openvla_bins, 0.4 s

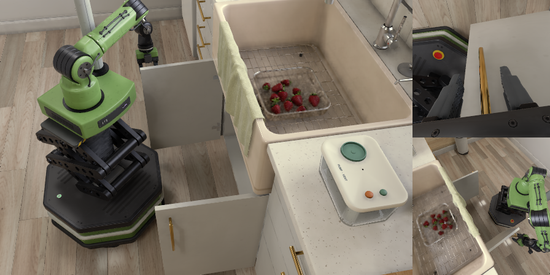R -262 -288 1913, 5 83 55, 97 -17 17, 56. Camera 1779, 1 -67 -74

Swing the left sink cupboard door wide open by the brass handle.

128 129 127 128 128 128 151
